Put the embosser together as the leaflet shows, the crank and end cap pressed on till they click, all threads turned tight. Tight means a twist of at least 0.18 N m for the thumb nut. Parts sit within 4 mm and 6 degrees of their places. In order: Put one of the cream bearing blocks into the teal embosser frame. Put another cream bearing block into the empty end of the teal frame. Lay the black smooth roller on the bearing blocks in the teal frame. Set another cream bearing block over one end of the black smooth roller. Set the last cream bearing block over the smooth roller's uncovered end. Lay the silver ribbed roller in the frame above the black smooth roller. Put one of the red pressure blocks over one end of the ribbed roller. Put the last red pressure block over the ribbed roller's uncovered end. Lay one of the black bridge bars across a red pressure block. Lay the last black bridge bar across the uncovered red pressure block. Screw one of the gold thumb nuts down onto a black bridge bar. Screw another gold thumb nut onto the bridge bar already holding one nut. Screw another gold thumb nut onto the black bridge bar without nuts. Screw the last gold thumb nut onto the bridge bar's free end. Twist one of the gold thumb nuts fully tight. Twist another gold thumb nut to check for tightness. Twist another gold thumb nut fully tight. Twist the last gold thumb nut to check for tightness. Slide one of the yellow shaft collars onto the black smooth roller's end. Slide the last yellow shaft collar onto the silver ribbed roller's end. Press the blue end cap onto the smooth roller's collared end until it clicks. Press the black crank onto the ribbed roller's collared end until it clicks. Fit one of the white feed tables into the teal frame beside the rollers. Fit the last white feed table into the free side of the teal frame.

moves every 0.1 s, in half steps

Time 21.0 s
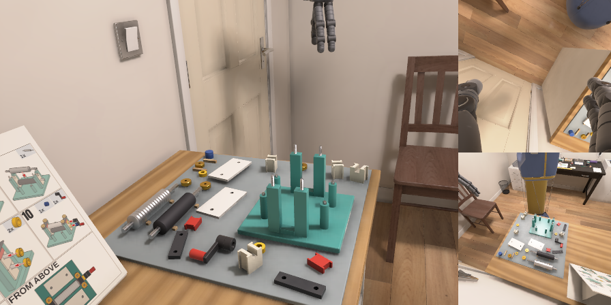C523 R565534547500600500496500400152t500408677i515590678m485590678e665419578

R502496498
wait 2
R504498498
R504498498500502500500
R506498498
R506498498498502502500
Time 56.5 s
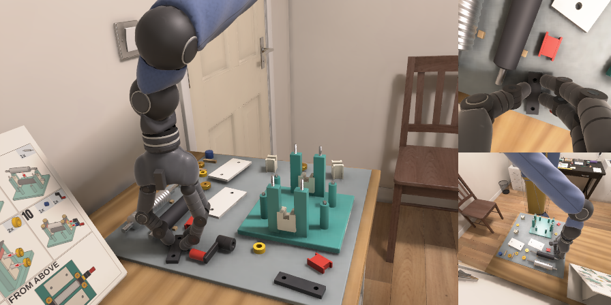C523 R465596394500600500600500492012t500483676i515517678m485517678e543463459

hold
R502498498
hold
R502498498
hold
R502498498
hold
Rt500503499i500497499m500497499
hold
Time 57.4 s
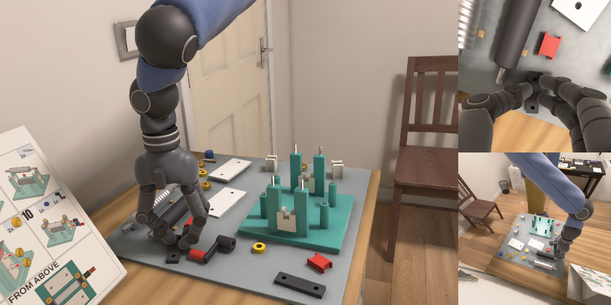C523 R465596394500600500600500492007t500486675i515515678m485515677e543463459

hold
R502500500t500501500i500499500m500499500
R502504500t500495501i500504500m500504501
Rt500489502i500509501m500509501
Rt500487502i500510501m500511501
R500502500t500487501m500509500
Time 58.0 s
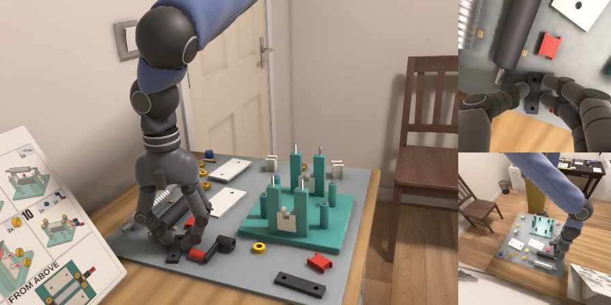C523 R465596394500600500600500492021t500478677i515522678m485521678e543463459

Rt500493500m500504500
Ri500503500
Rt500501500
Ri500503500
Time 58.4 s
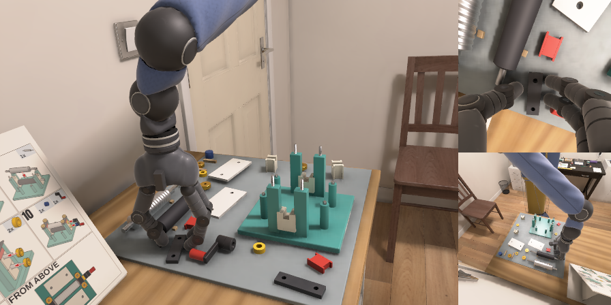C523 R465596394500600500600500492031t500471677i515525678m485525678e543463459

Ri500501500
R502486498500506500500t500493500i500507500m500508500
R502464498500516500500
R504454502500532500500m500506500
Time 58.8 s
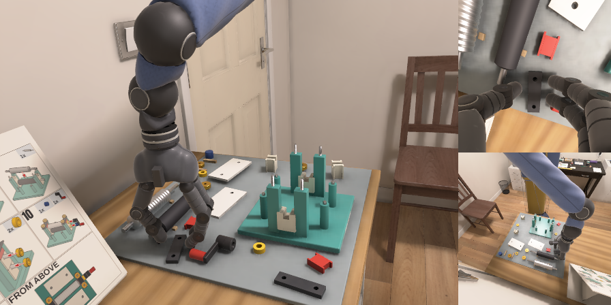C523 R465595394500600500599500488037t500469677i515529678m485529678e543462460

R506462508500552500500
R506476512500562500500
R508486516500566500500
R508490516500566498500e498522520
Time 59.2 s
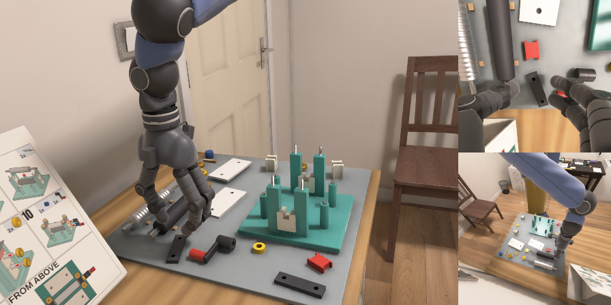C523 R465588397499600500587501451045t500465677i515533678m485533678e544463467

R508494514500566498500e498522514
R508496514500566500500
R510498516500566500500
R508500520500566500500
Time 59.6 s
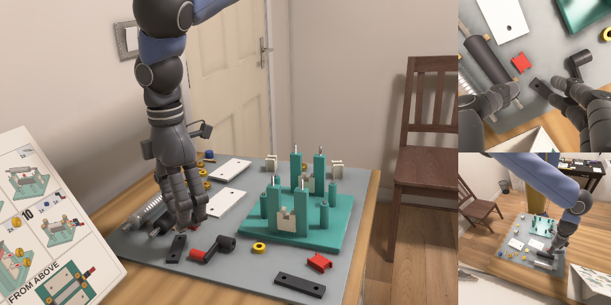C523 R467587401500600500547500412045t500465677i515533678m485533678e544467473

R510504522502566500500
R512504522500566498500e500512514
R512504524500566500500e502498516
R510502524500564500500e502512522
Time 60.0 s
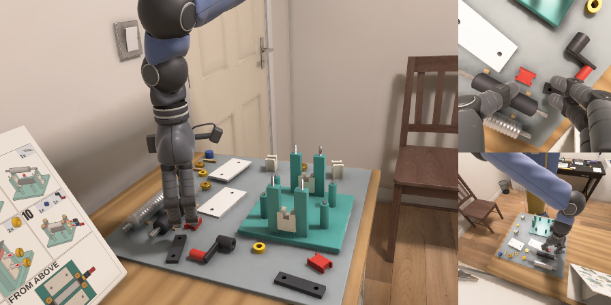C523 R469588406500600500499500400045t500465677i515533678m485533678e544469479

R512504524500564500500e502520524
R508504520500550500500e502510516
R506500508e500500500
R504498498500504500500e498504492
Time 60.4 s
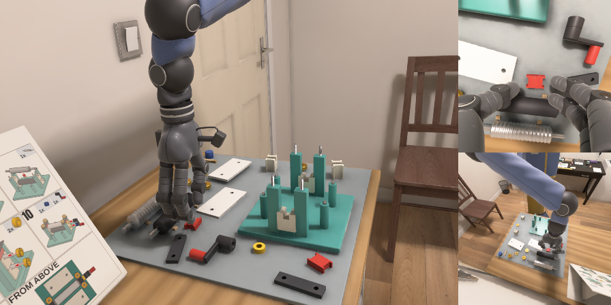C523 R470589411500600500465500406045t500465677i515533678m485533678e545470483

hold
hold
R502524498t500505500i500495500m500495500
R502546498
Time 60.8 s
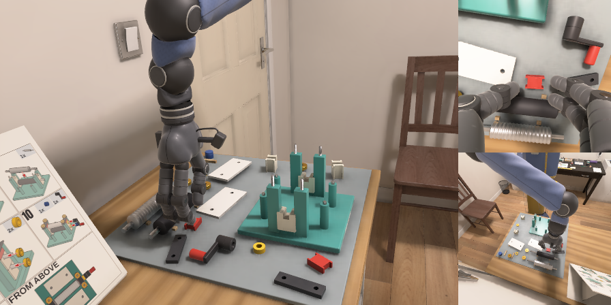C523 R470591410500600500465500406043t500466677i515532678m485532678e545471483

R504536498t500505500i500495500m500495500
R502508498t500505500i500495500m500495500
Rt500505500i500495500m500495500
Rt500505500i500495500m500495500
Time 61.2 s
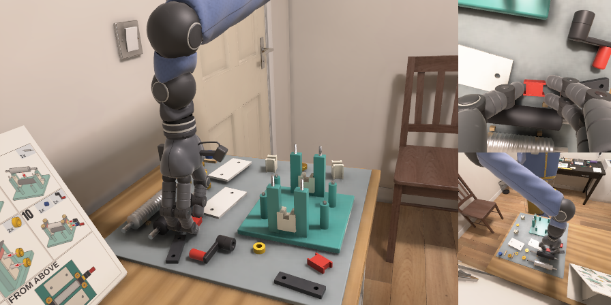C523 R471596410500600500465500406030t500473676i515526678m485525678e544475483

Rt500505500i500495500m500495500
Rt500501500i500499500m500499500
Rt500503499i500497499m500498499
Rt500506497i500495498m500495498
R504498498t500508497
R516498494i500494498m500494498
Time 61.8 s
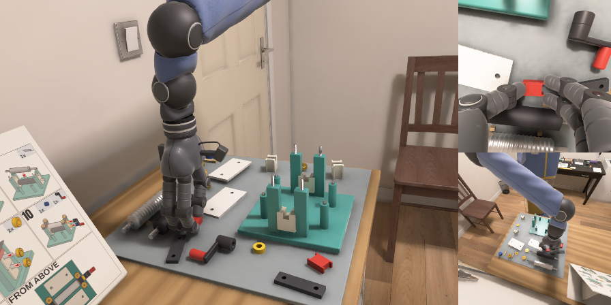C523 R471596410500600500465500406026t500475676i515523678m485523678e545475483

R526496490
R522496492
hold
hold
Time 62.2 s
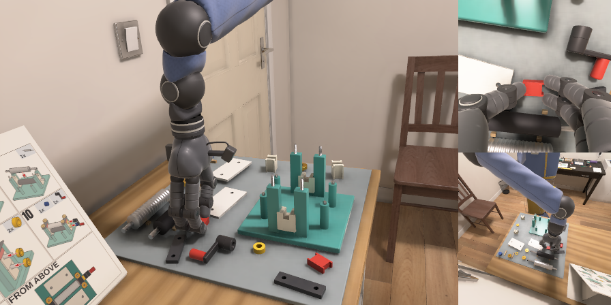C523 R474596409499600500465500406025t500475676i515523678m485523678e545475485

hold
R502498498t500504499i500497499m500497499
Rt500499500i500499500m500499500
Rt500498500i500502500m500502500
Rt500497500i500503500m500503500
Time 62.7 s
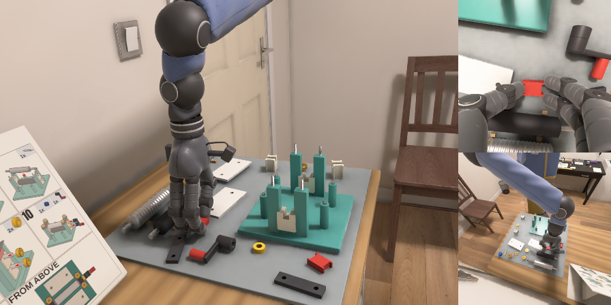C523 R474596409500600500465500406028t500473676i515524678m485524678e545475484

Rt500497500i500504500m500504500
Rt500494500i500506500m500506500
Ri500505500m500505500
Ri500504500m500504500
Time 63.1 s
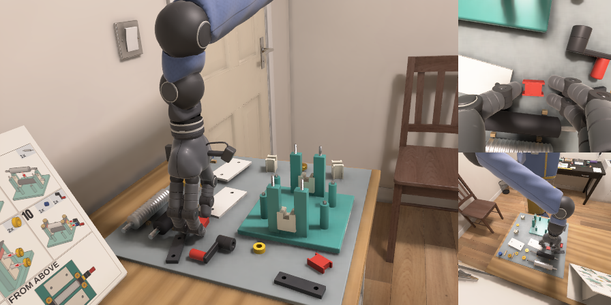C523 R474596409500600500465500406038t500469676i515529678m485529678e545475484

hold
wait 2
R504496498
hold
hold
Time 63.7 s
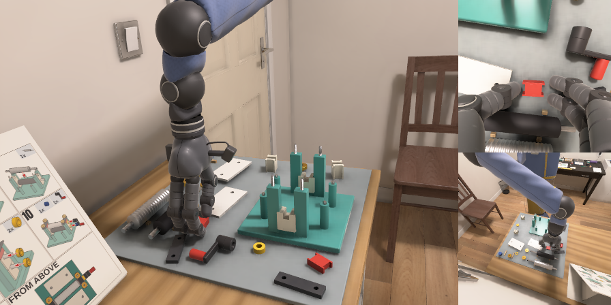C523 R474596409500600500465500406041t500467676i515531678m485531678e545475485

hold
R500468498502496500500t500496500i500504500m500504500
R500440500502488500500e502464494
R498440500500466500500e504452494
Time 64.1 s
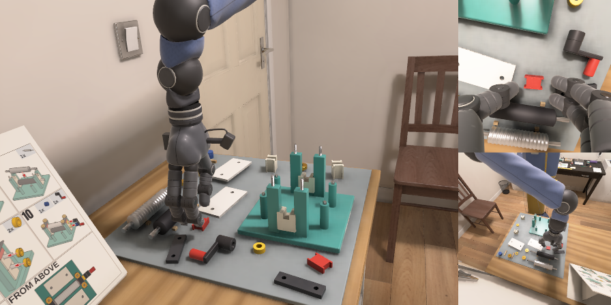C523 R474589409500600501472500404048t500464676i515535678m485534678e545470485

R496458504500446500500
R490472506500436500500
R484480508500434498500
R482488512502436500500
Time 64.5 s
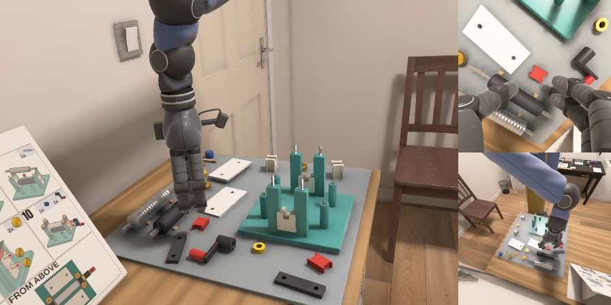C523 R472584411500600500514500401049t500463676i515535678m485535678e546462483

R482494512500436500500
R482498512500434500500e500482478
R480500512500434500500
R480504514500436502500
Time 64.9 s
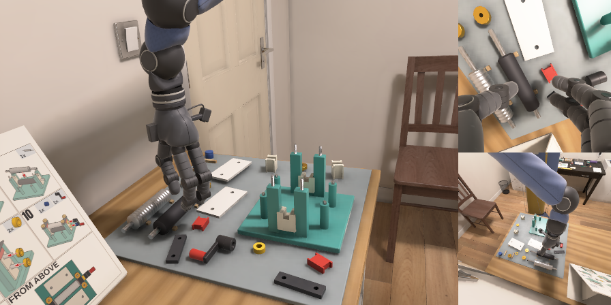C523 R467584414500600500564500423049t500463676i515535678m485535678e546457479

R478506516500436502500
R474508516500438500500e494512478
R476510514500446500500e492526484
R488508510502468502500
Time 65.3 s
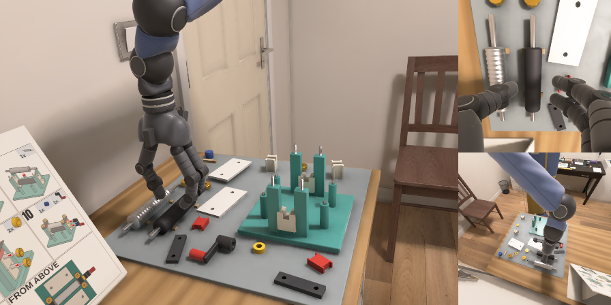C523 R461587418500600500590500456049t500463676i515535678m485535678e546458477

R498500504500488502500
hold
hold
R502518498t500504500i500496500m500496500
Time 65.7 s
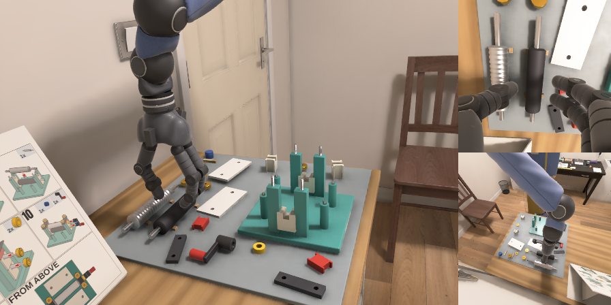C523 R461586418500600500591500459049t500463676i515535678m485535678e546458477

R502538498i500495500m500495500
R502544498t500505500i500495500m500495500
R500536498t500504500i500495500m500495500
R502518498t500504500i500495500m500495500
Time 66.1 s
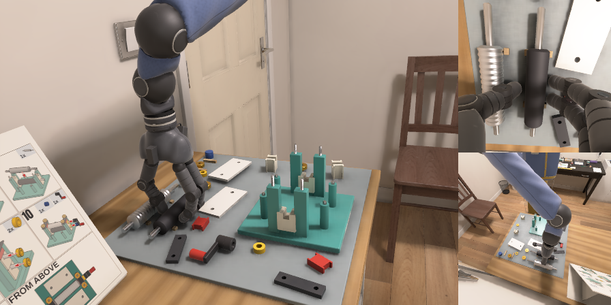C523 R461596418500600500591500458037t500469676i515529678m485529678e545464476

R504504496t500504500i500495500m500495500
Rt500504500i500495500m500495500
Rt500504500i500495500m500495500
Rt500504500i500499500m500499500
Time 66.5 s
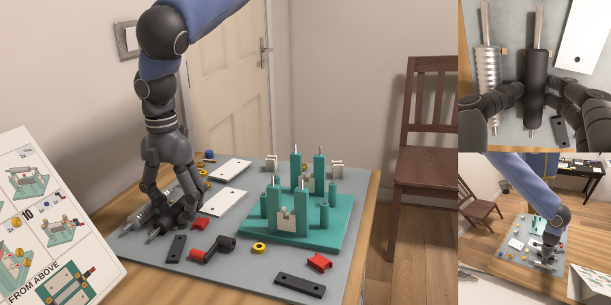C523 R461596418500600500591500458029t500473676i515525678m485525678e545464476

Rt500505499i500496499m500496499
R502498500t500515494i500487495m500487495
Rt500525489i500478492m500479492
Rt500527487i500477491m500477491
Rt500527488i500476491m500477491
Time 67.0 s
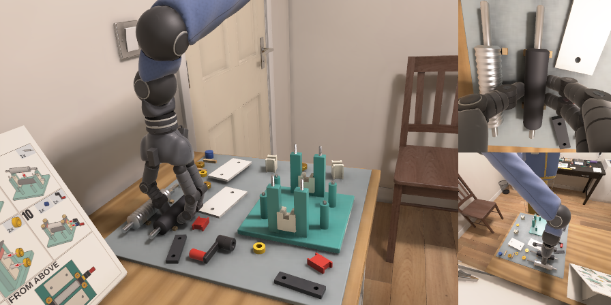C523 R461596418500600500591500458025t500476676i515524678m485524678e545465476

hold
hold
R508460498
R518424496
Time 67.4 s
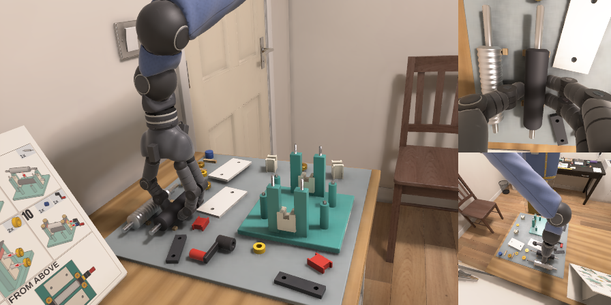C523 R461594418500600500591500458025t500476675i515524678m485524678e545463477

R544410494
R574420492e518444538
R588432490e522446544
R596440488e522454544
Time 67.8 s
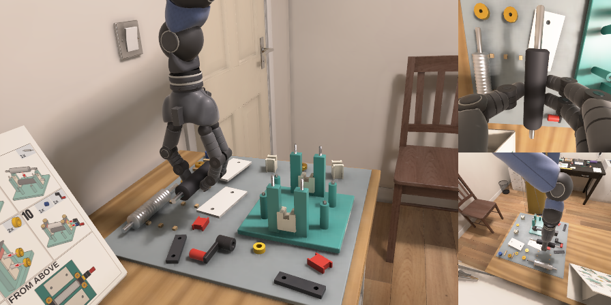C523 R477576417499600500591501458025t500476675i515524678m485524678e550449487

R598446488e522462544
R598446488e522464540
R598444488e522466536
R600444488e524464534
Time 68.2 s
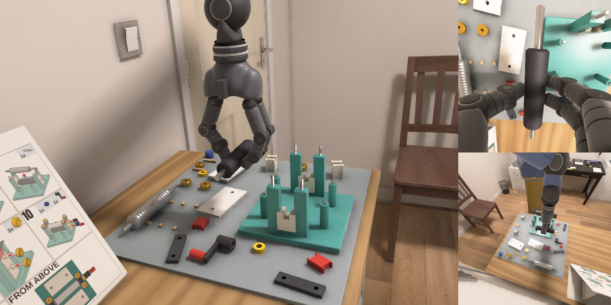C523 R498565414498600500591501458025t500476675i515524678m485524678e556439498

R600446488e524468532
R600452488e522472530
R598474488e514486524
R590506488e504504518
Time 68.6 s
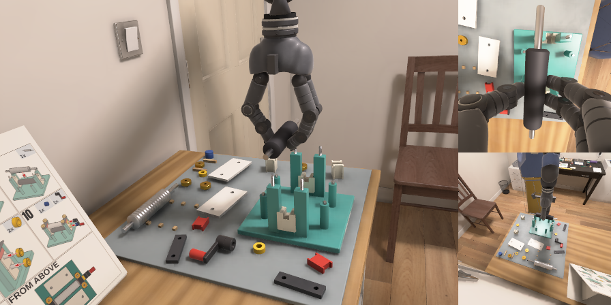C523 R517558413498600500591502458025t500476675i515524678m485524677e561432505

R560552490e488536506
R524586494e476558496
R506594498e474564492
R502580500e478558492
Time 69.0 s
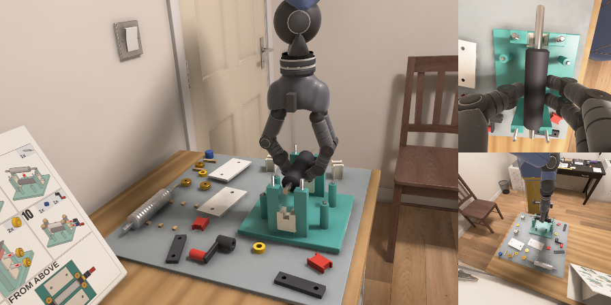C523 R524576412500600500591500458025t500476675i515524678m485524678e557442504

R504544498e488534498
hold
hold
hold
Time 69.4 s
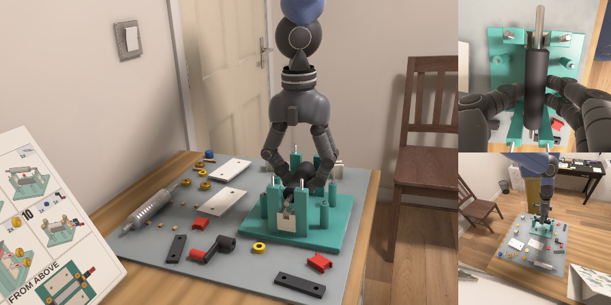C523 R524580412500600500591500458025t500476675i515524678m485524678e556446504

R500506500
R498516500
R500516500500500502500
R502510498
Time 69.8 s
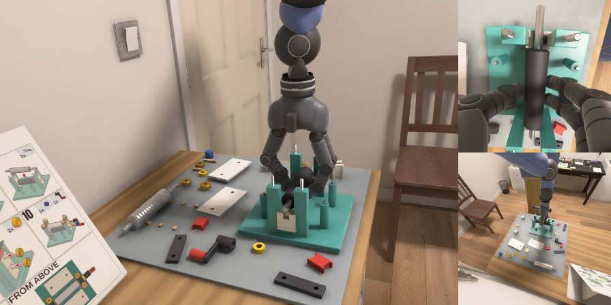C523 R524583412499600500591501458025t500476675i515524678m485524678e555448504

hold
hold
hold
R502504498
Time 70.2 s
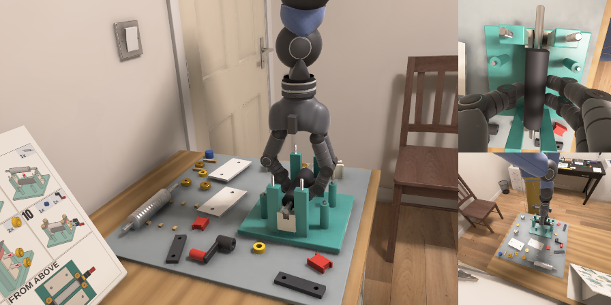C523 R524584412499600500591501459025t500476675i515524678m485524677e555448504

R502510498
R502512498
R502508498
R502502498
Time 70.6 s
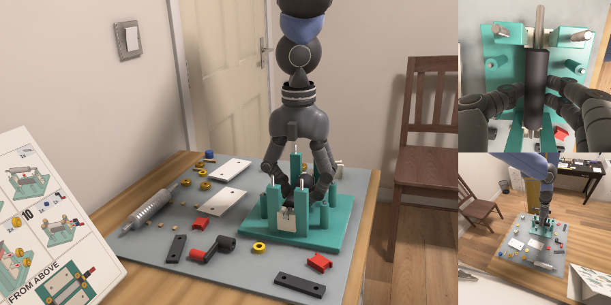C523 R524587412499600500591501458025t500476675i515524678m485524678e554451503

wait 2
R502498498t500520492i500482494m500482494
Rt500507498i500494499m500494499
Rt500499500i500501500m500501500
Rt500498500i500502500m500502500
Rt500497500i500503500m500503500
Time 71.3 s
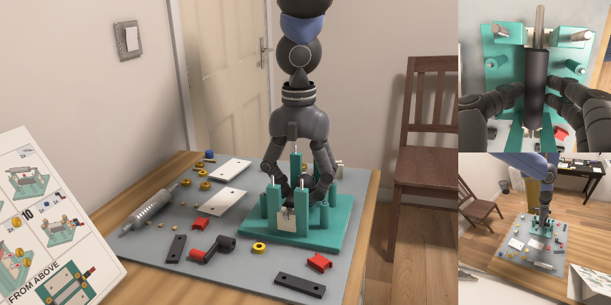C523 R524587412499600500591501459030t500473676i515526678m485526678e554451503

Rt500497500i500504500m500504500
Rt500492500i500508500m500507500
hold
hold
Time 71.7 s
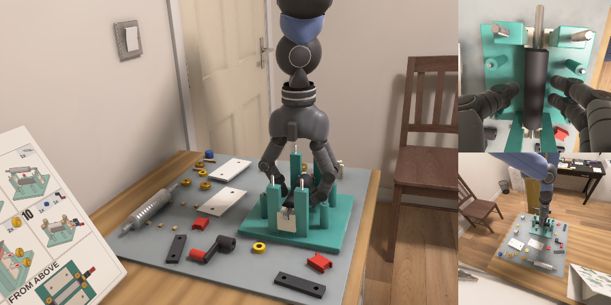C523 R524587412499600500591501459044t500466676i515533678m485532678e554451503

Rm500502500
R502492498t500503501i500496500m500497500
R502460498t500503500i500496499
R502424498t500512497i500490497m500490497e516454504
